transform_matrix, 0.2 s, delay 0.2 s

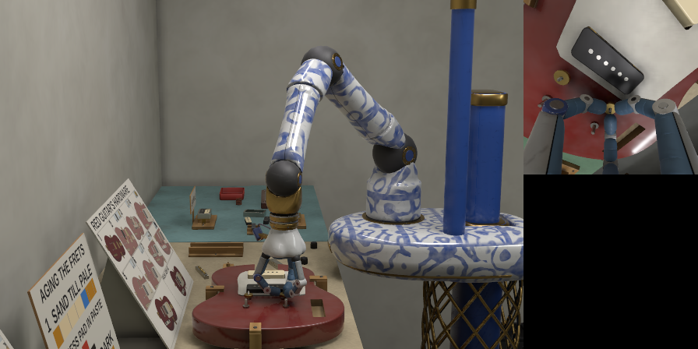R 352 378 59, 0 0 -100, -99 -13 0, 13, tips 0 -15 132, 12 8 132, -12 6 132. Base. Camera 387 1869 600, 1 -98 -19, -100 -1 -1
matrix: 0.135 -0.991 0.001 0.352 -0.991 -0.135 0.000 0.378 0.000 -0.001 -1.000 0.059; gripper: 0.013; thumb: 0.000 -0.015 0.132; index: 0.012 0.008 0.132; middle: -0.012 0.006 0.132
base: 0.000 0.000 0.000

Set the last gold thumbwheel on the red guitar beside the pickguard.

matrix: 0.135 -0.991 0.001 0.352 -0.991 -0.135 0.001 0.379 -0.001 -0.001 -1.000 0.059; gripper: 0.017; thumb: 0.000 -0.019 0.132; index: 0.014 0.009 0.132; middle: -0.014 0.007 0.132
